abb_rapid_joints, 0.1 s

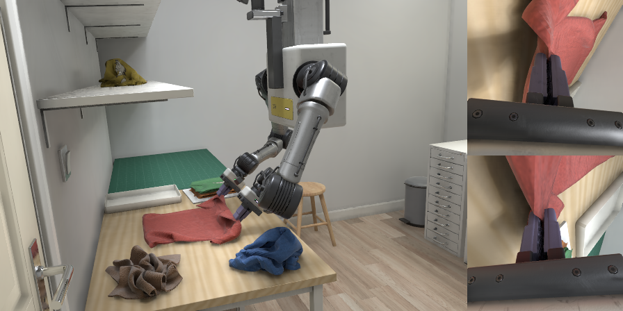R joints -29 37 -29 129 -25 -55 147, 284 -233 66, 73 -1 -68, 68 0 73, 4. L joints 37 24 -109 120 -18 -100 15, 285 47 65, 73 -1 -68, 68 0 73, 3. Torso joints 445. Base. Camera 601 1295 576, -24 -95 -22, -96 26 -6
T_ROB_R: MoveAbsJ [-28.6,36.6,-28.7,129.3,-24.6,-54.7,146.6], vmax, fine, tool0;
T_ROB_R: g_MoveTo 3.7;
T_ROB_L: MoveAbsJ [36.8,24.0,-109.3,120.1,-17.8,-99.6,15.0], vmax, fine, tool0;
T_ROB_L: g_MoveTo 2.8;
Set_torso [445.2];
Set_base [0.0,0.0,0.0];

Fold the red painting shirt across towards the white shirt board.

T_ROB_R: MoveAbsJ [-31.5,37.1,-29.2,129.0,-24.0,-54.9,147.2], vmax, fine, tool0;
T_ROB_R: g_MoveTo 2.9;
T_ROB_L: MoveAbsJ [34.2,23.8,-109.9,119.8,-16.4,-99.6,15.7], vmax, fine, tool0;
T_ROB_L: g_MoveTo 3.2;
Set_base [0.0,0.1,0.0];
